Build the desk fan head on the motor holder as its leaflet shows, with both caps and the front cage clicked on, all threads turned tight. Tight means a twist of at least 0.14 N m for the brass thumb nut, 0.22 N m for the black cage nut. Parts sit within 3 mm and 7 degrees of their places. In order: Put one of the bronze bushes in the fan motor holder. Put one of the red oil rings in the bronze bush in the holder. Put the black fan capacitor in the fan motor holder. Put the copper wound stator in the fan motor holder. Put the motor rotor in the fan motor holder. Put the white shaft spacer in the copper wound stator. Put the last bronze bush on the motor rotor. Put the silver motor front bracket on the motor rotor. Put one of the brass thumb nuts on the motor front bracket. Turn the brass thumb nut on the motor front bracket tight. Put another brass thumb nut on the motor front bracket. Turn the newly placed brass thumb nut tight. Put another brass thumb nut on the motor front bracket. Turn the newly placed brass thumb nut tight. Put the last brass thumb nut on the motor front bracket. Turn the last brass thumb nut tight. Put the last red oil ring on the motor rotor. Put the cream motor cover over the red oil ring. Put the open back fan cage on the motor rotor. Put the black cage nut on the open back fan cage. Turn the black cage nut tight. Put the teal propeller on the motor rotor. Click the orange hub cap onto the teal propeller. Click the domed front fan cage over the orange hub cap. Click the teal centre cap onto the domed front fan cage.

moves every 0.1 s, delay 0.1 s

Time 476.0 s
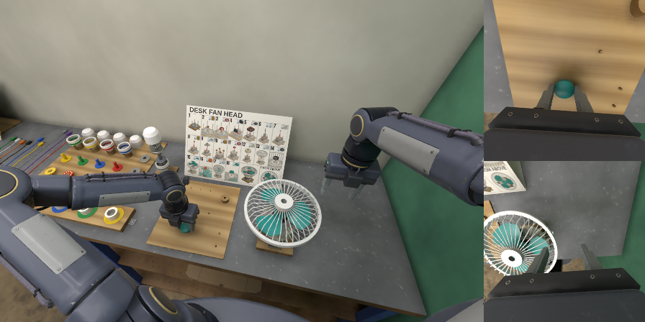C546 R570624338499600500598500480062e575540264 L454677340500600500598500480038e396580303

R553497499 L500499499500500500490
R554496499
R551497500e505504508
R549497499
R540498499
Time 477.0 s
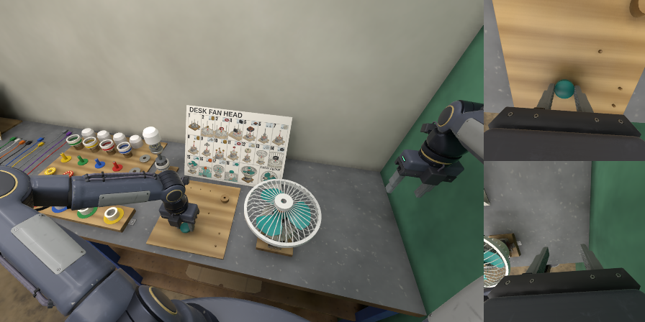C546 R612621338500600500598500480062e583543268 L454677340500600500598500480038e396580303

R500499499
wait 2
R499499500 L501500499
hold
R500499499
hold
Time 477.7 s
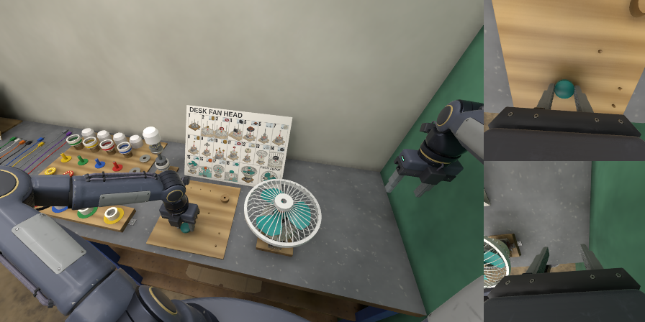C546 R612621338500600500598500480062e583543268 L454677340500600500598500480038e396580304

hold
L500486499e499494493
L501470499e501484486
R500499499 L502455499e505475480
L504448499e508471477
L507445499e510472478
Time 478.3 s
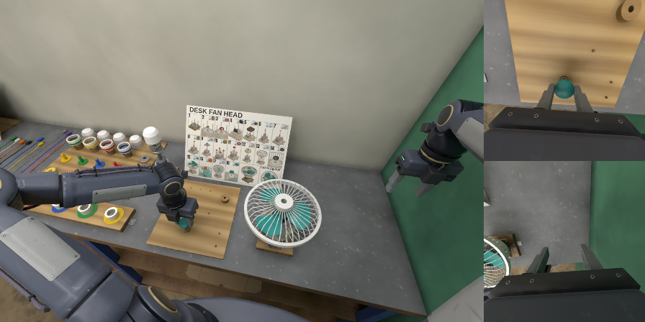C546 R612621338500600500598500480062e583543268 L454666340500600500598500480038e397574298

L510444499e512474481
L515445499e514477486
L520447499e515481492
L527450498e517485500
L534455498e519488509
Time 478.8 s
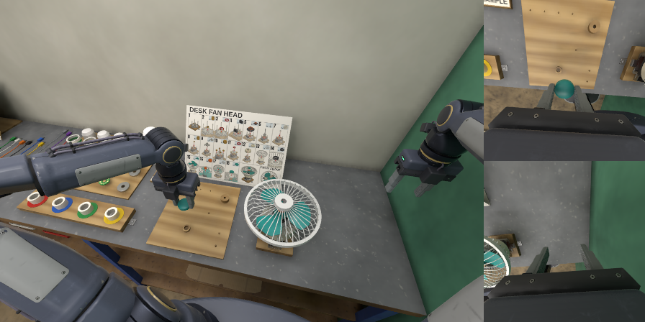C546 R612621339500600500598500480062e583543268 L461637340500600500598500480038e404561289

L542463498e521492519
L547471498e523496528
L552480497e526501535
L554489497e530504539
L555495497e534507540
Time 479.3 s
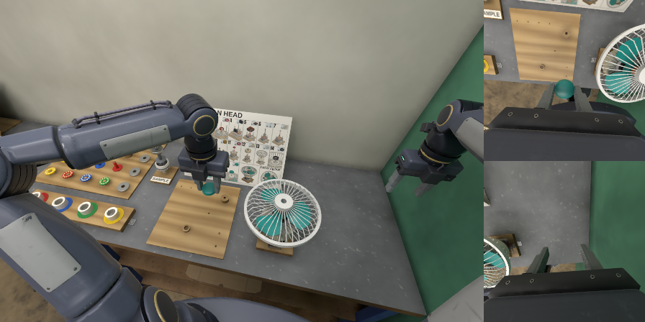C546 R612621339500600500598500480062e583543268 L483619339500600500598500480038e416557300

L557498497e539508539
L557501496e544509536
L556502497e546509531
L556504497e548510526
L554507497e549512522
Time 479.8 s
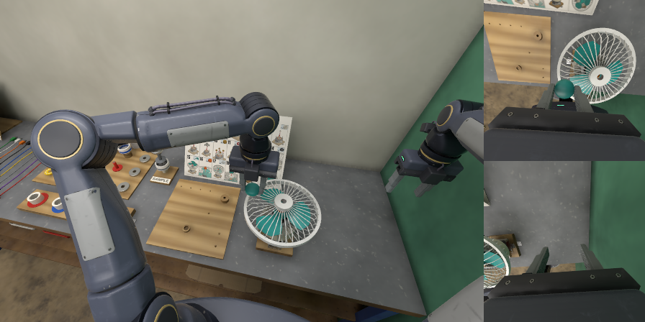C546 R612621338500600500598500480062e582543268 L513619338499600499598501480038e437561320

L542513497e538512516
L530517498e527511512
L514515499e513507508
L504510499e503504504
L499505500e499502502
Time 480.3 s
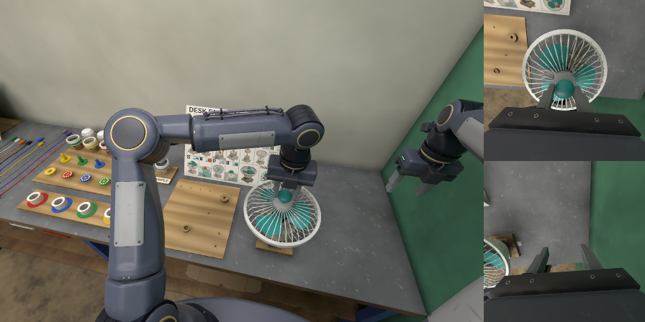C546 R612621338500600500598500480062e582543268 L532626337500600499598500480038e455566328

Le499502501
hold
L499499499
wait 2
L498499499
hold
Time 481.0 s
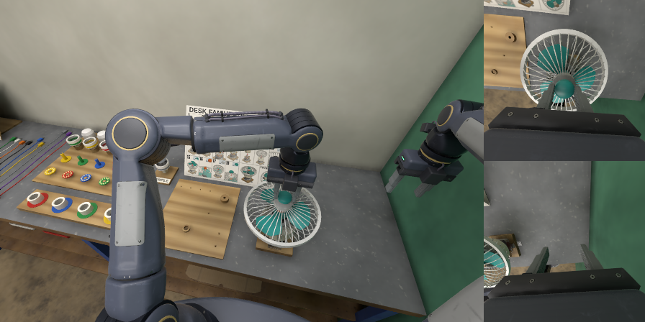C546 R612621338500600500598500480062e582543268 L533627337500600500598500480038e455567328

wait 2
L499501499
L499504498
L499505498
L499505499
L499505499
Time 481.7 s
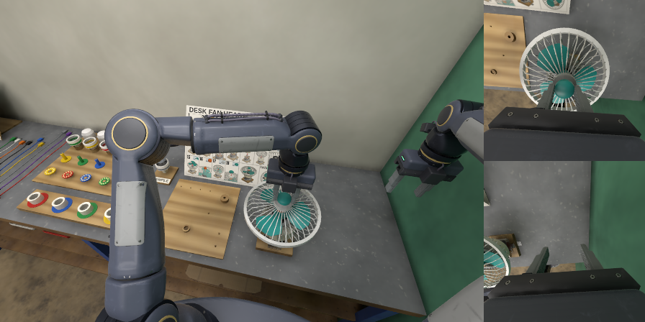C546 R612621338500600500598500480062e582543268 L532629337500600500598500480038e454567328

L499504499
L499502499
hold
hold
L499504499
L499507499
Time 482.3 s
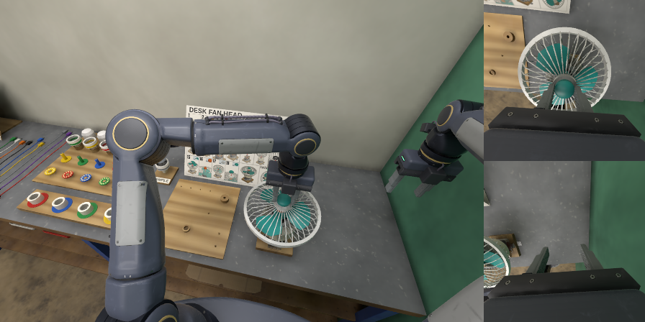C546 R612621338500600500598500480062e582543268 L532630337500600500598500480038e454567328

hold
hold
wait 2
L499501499
L499497499
L499496499
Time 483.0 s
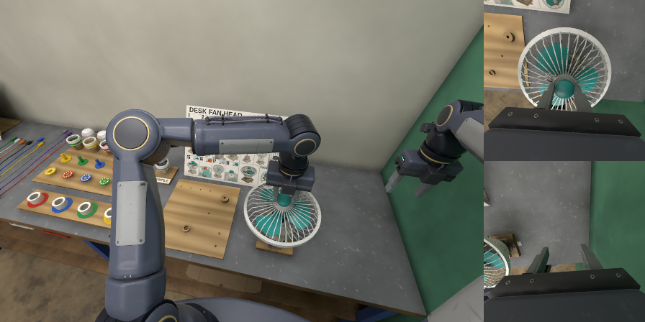C546 R612621338500600500598500480062e582543268 L532630337500600500598500480038e455567329

hold
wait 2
L499498499
L499499499501500500512
hold
hold
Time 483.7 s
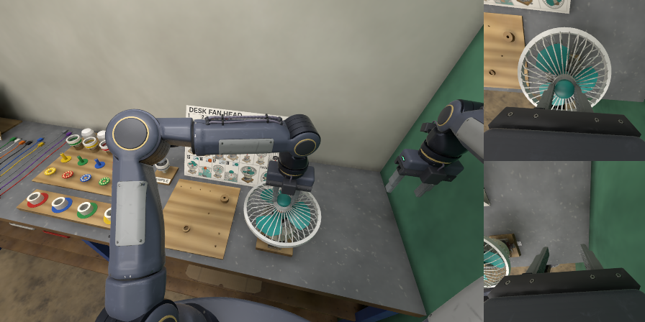C546 R612621338500600500598500480062e582543268 L532630337500600500598500480038e454567328

hold
hold
hold
hold
hold
L499490499e499501500
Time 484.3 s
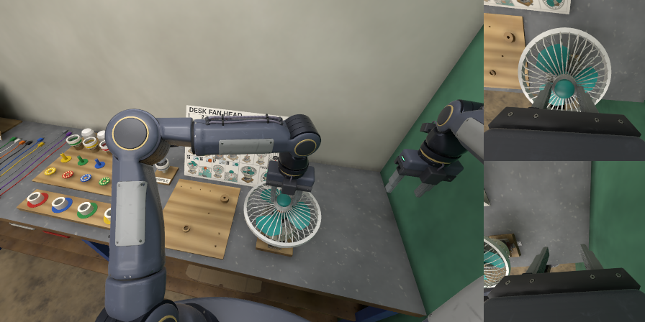C546 R612621338500600500598500480062e582543268 L532630337500600500598500480050e454567328

L496481499
L486478502
L474479506
L463482509
L455485511e462494487
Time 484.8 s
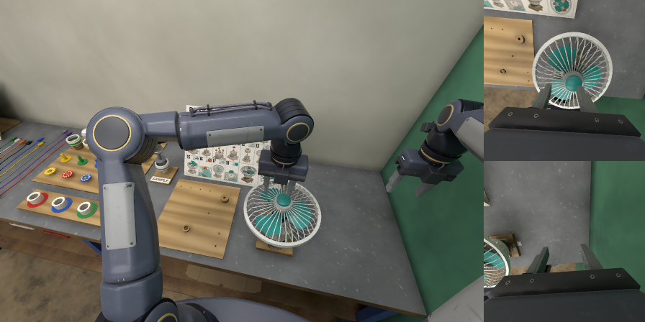C546 R612621338500600500598500480062e582543268 L525621339500600500598500480050e449564325

L452488512e461496486
L451489513e463495483
L453491512e467495480
L456492511e471496480
L464494509
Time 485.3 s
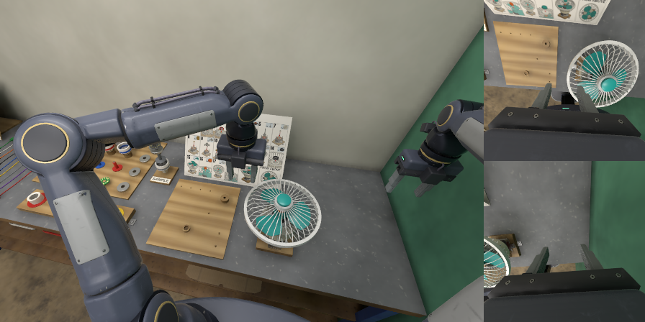C546 R612621338500600500598500480062e583543268 L500615346500600500598500480050e430561316

L473495506
L485497503
hold
hold
hold
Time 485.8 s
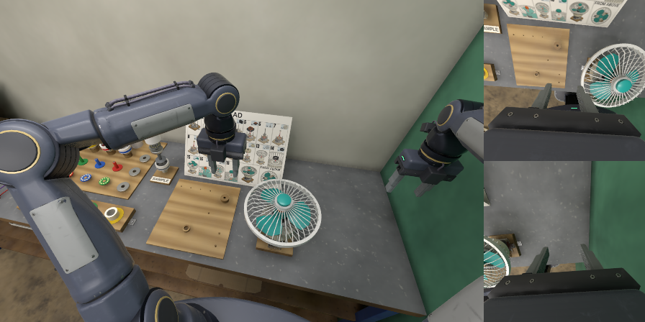C546 R612621338500600500598500480062e583543268 L491614348500600500598500480050e423559310

hold
hold
hold
hold
hold
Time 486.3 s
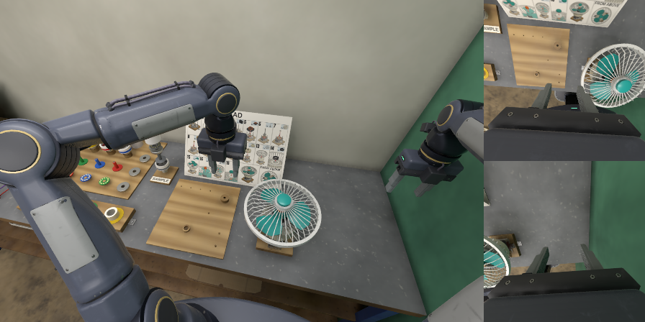C546 R612621338500600500598500480062e582543268 L491614348500600500598500480050e423559310

hold
hold
hold
hold
hold
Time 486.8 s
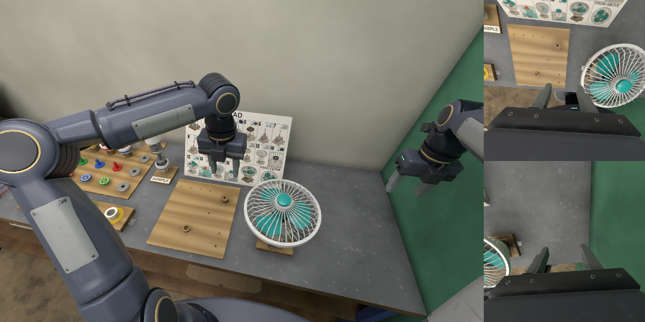C546 R612621338500600500598500480062e582543268 L491614348500600500598500480050e423559310

done
